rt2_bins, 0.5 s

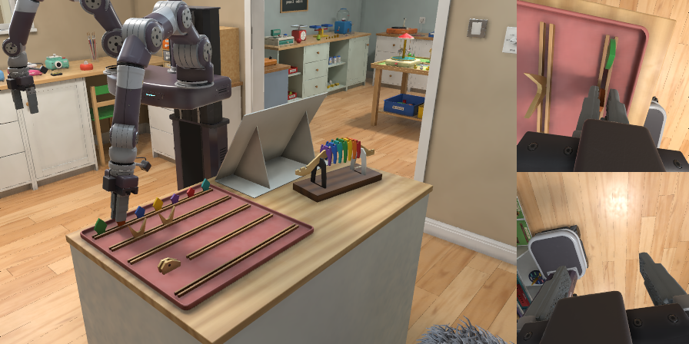R 323 -433 198, 0 0 -100, 0 -100 0, 94. L 493 292 45, 20 -2 -98, -12 -99 0, 14. Base. Camera 1178 1270 650, -74 -54 -39, -59 81 0

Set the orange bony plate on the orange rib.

0 128 128 128 128 128 128 0 128 128 136 128 128 128 255 128 128 128
